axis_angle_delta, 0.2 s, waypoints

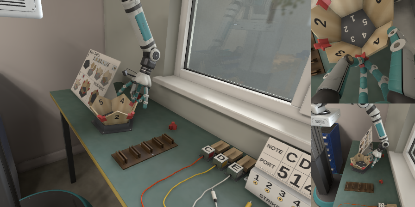R 541 -53 97, -39 -4 -92, 87 30 -39, 5, tips 0 -9 145, 90 -30 144, 6 7 145, -6 11 146, -89 -29 145. Base. Camera 50 -834 486, 58 71 -40, 79 -60 7

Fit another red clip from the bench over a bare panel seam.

position: -0.1 0.0 -0.1; rotation: -0.55 0.83 0.06 0.1; gripper: 0.5; thumb: 0.0 -0.1 0.0; index: -0.1 0.0 0.0; middle: 0.0 0.1 0.0; ring: 0.0 0.1 0.0; little: 0.0 0.0 0.0
base: 0.0 0.0 0.0
